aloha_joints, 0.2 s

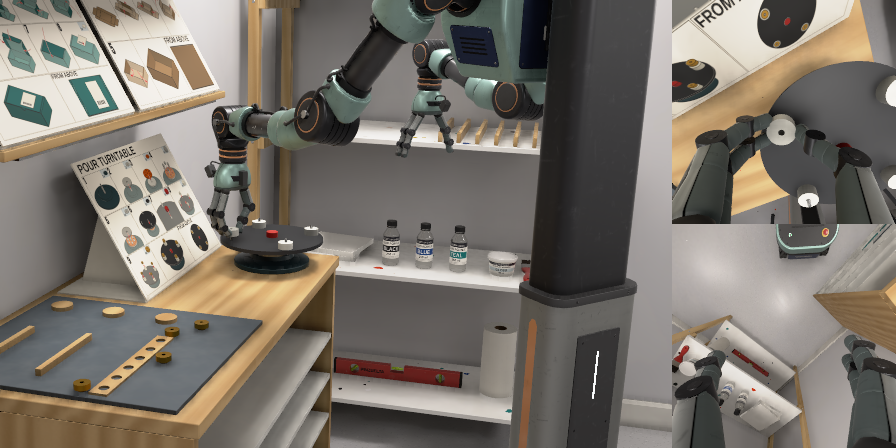R joints 36 -7 73 -6 -109 -88, 594 -181 227, 0 0 -100, 0 100 0, 126, tips 0 -75 146, 12 74 147, -12 74 147. L joints 30 14 57 12 -87 98, 565 361 90, 0 0 -100, 26 -97 0, 22, tips 0 19 145, 12 -20 146, -12 -20 146. Torso joints 936. Base. Camera -1183 1177 595, 82 -51 -25, -52 -85 3
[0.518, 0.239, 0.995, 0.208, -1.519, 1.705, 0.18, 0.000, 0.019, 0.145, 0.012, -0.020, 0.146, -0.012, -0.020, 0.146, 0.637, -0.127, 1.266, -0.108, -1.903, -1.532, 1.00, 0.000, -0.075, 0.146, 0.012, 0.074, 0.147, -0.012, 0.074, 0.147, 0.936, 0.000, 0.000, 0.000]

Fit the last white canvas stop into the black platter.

[0.525, 0.235, 0.951, 0.203, -1.481, 1.697, 0.06, 0.000, 0.002, 0.138, 0.012, -0.005, 0.140, -0.012, -0.007, 0.142, 0.637, -0.127, 1.266, -0.109, -1.903, -1.532, 1.00, 0.000, -0.075, 0.146, 0.012, 0.074, 0.147, -0.012, 0.074, 0.147, 0.936, 0.000, 0.000, 0.000]
